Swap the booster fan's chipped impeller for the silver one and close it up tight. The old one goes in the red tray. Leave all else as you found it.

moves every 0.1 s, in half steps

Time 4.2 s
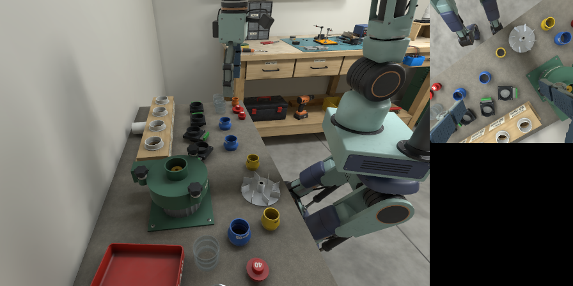C535 R511556405500600501480500402138e596464408

hold
hold
R500502500e497492501
Re494482499
Re492474498
Re491470500
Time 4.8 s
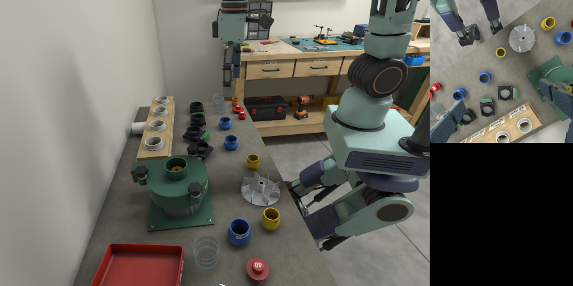C535 R511556405500600500480500402138e595461408

Re488466501
Re488464501
Re487466498
R500500500e489470499
Re491474500
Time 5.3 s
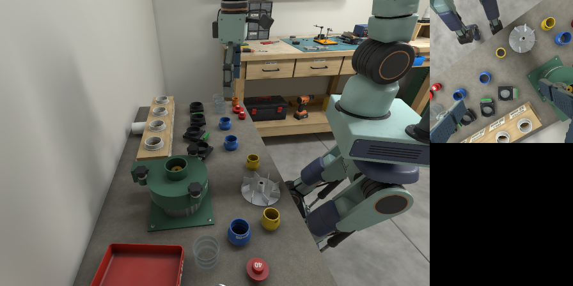C535 R511556405500600501480501402138e592452408

R500498500e494480499
Re497488501
hold
hold
hold
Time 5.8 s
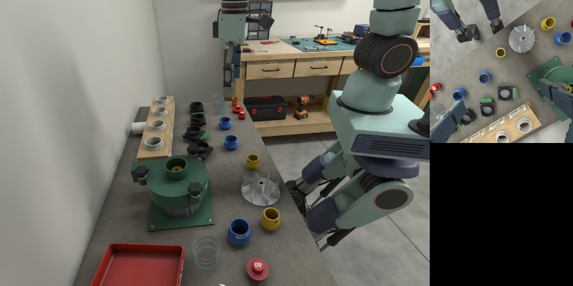C535 R511556405500600501480500402138e591449408

B500502500
B499508500
B498514500
B497520500
B497525500
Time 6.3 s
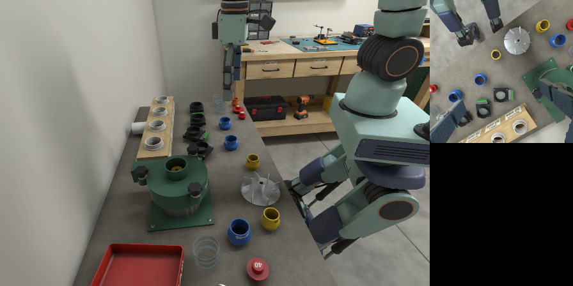C535 R511556400500600500480500402138e591449403

B496530500
B496533500
B496534500
B496535500
B496534500
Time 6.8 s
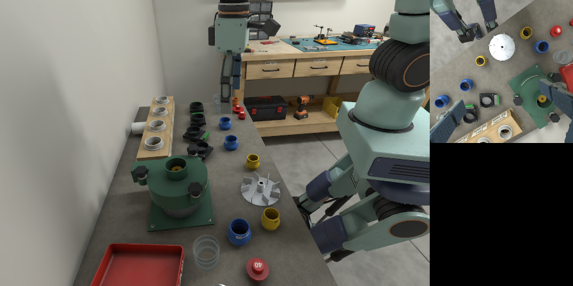C535 R509556380500600500480500402138e589449385

B496531500
B496528500
B497524500
B498519500
B498513500
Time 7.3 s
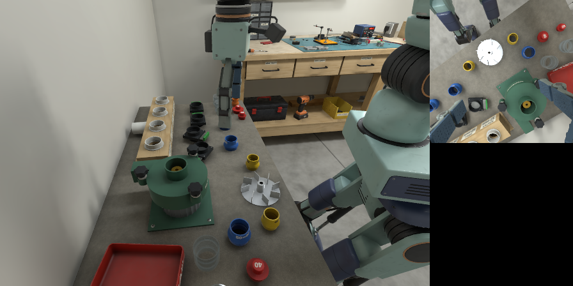C535 R508556366500600501480501402138e588449370

B499507500
hold
hold
hold
hold
hold
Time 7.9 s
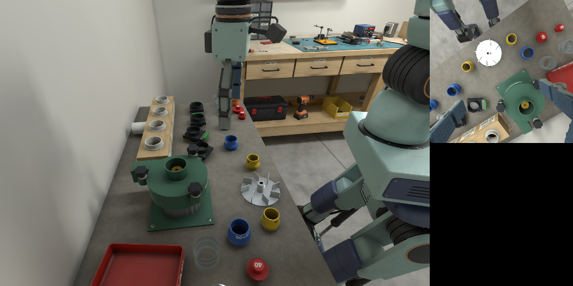C535 R508556366500600501480500402138e588449369

R487506504500542500460
R476512508498584499460
R470516510498600499460
R470516512500600500460
R470516510500600500460
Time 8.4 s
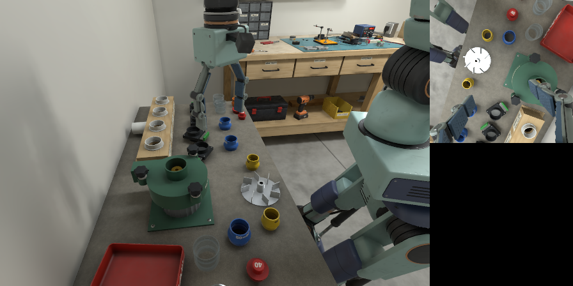C535 R502559368500600500422500438102e581451368

R470514510500600500460
R470514510500600500460
R470514510502600501471
R470516510502600501500
R470516510500600500500
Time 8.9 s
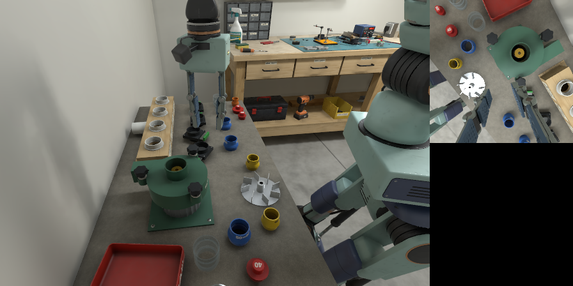C535 R494563371500600500404500529044e572454365

R470514512500600500500
R470516510500600500500
R470516510500600500500
R470514510502600501500
R470514510502600501500
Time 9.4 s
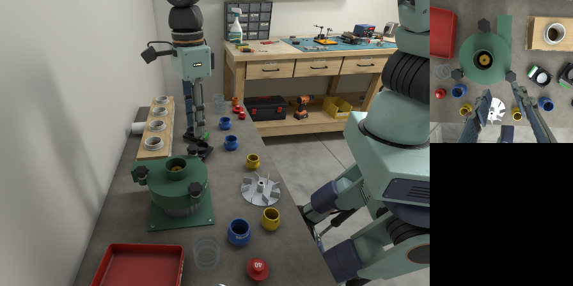C535 R486567374500600500467500594044e563459361

R471514508500594500500
R483510507500558500500e481514479
R494502504502520501500
hold
R500500500
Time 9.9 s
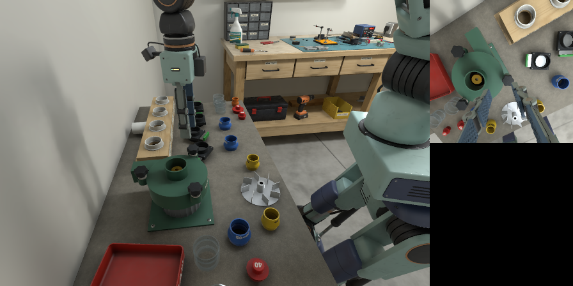C535 R482569375500600500512500599044e559462357

hold
hold
R503516508e494506495
R505532516e487512489
R504544518e481514493
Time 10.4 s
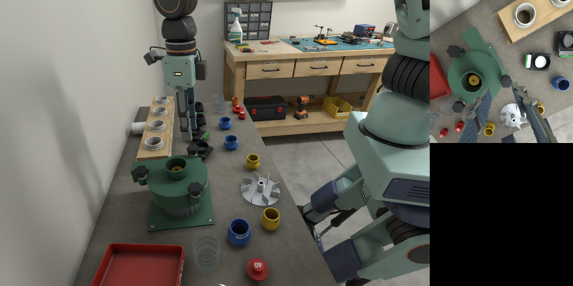C535 R482571376500600500512500599044e558463356

R503550517
R504554513
R504552506
R502544501
R500532500
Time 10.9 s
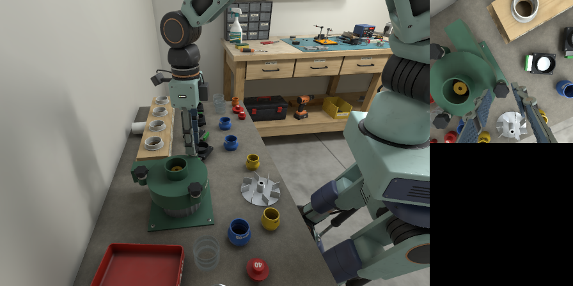C535 R483586379500600500512500599044e552468355

R500518500
hold
hold
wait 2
R500500500500500500460
R500500500500500500460
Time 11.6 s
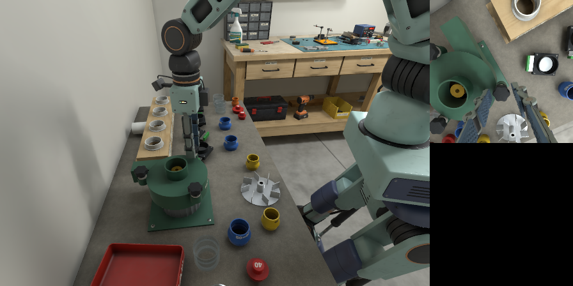C535 R483588379500600500512500599043e551468355

R500500500500500500460
R500500500500500500465
hold
hold
R500500500500476500500
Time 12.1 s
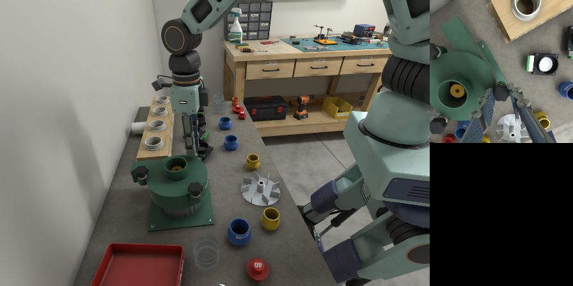C535 R483588379500600500512500599029e551468355

R500500500500434500500
R500500500500404500500
R500500500498394499500
R500500500497394501500
R500498500497394501500
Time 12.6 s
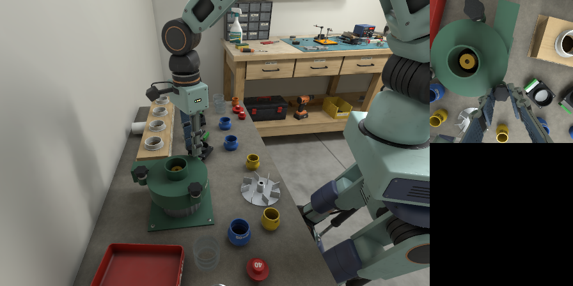C535 R483588379500600501434500575028e552467362

R500498500497394501500
R500498500497392501500
R500498500498392499500
R500498500500394500500
R500498500499394502500
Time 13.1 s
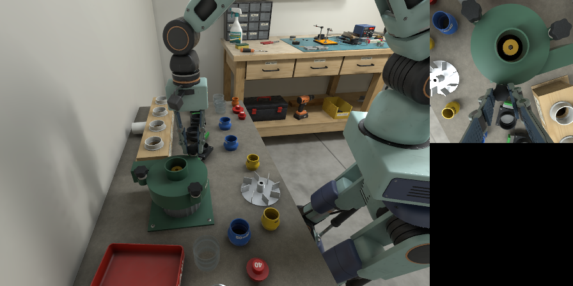C535 R483588379500600501401500484028e553466370

R500498500497392501500
R500498500497394501500
R500498500499394502500
R500498500499394502500
R500498500497394501500
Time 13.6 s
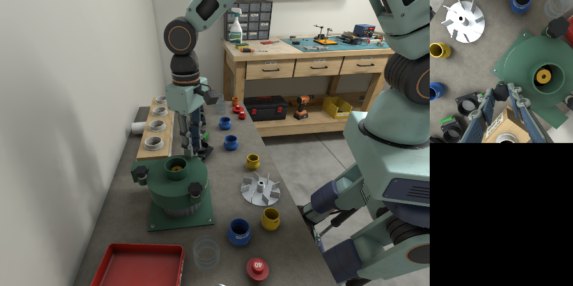C535 R483588379500600501462501408028e553466378

R500498500497394501500
R500498500497392501500
R500498500497394501500e504506540
R500498500497392501500
R500498500497394501500
